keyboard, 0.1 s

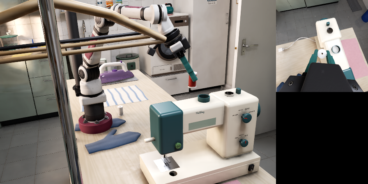R 176 282 865, 48 88 -1, -3 1 -100, 28. Camera 1527, -2 36 93, 100 6 0

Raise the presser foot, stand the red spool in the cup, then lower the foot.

> d5 r3 s14 e2 x27
